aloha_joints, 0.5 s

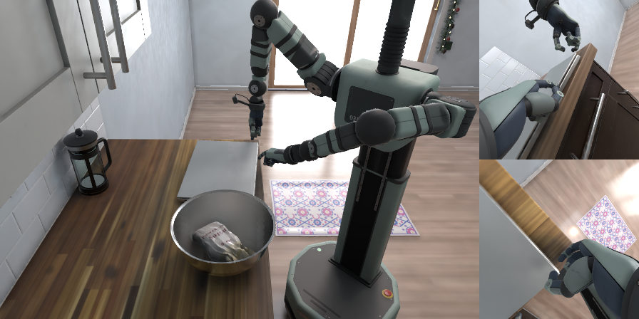R joints 150 28 -69 142 -31 -6 71, 228 -397 35, 58 50 -65, -49 -42 -76, 12, tips 14 22 91, 14 57 91, 5 37 62, -8 34 56. L joints 101 -13 53 106 -1 29 -68, 298 -243 8, 6 -33 -94, -17 93 -34, 0, tips 28 -66 79, 24 -93 102, 4 -34 54, -8 -31 50. Torso joints 776. Camera 1113 426 734, -59 -59 -55, -71 70 0
[1.768, -0.226, 0.931, 1.855, -0.019, 0.514, -1.185, 0.00, 0.028, -0.066, 0.079, 0.024, -0.093, 0.102, 0.004, -0.034, 0.054, -0.008, -0.031, 0.050, 2.614, 0.481, -1.209, 2.475, -0.542, -0.113, 1.231, 0.15, 0.014, 0.022, 0.091, 0.014, 0.057, 0.091, 0.005, 0.037, 0.062, -0.008, 0.034, 0.056, 0.776]

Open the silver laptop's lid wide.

[1.756, -0.241, 0.947, 1.804, 0.027, 0.464, -1.150, 0.00, 0.028, -0.066, 0.079, 0.024, -0.093, 0.102, 0.004, -0.034, 0.054, -0.008, -0.031, 0.049, 2.582, 0.513, -1.159, 2.464, -0.532, -0.071, 1.248, 0.15, 0.014, 0.022, 0.090, 0.014, 0.057, 0.091, 0.005, 0.037, 0.062, -0.008, 0.034, 0.056, 0.777]
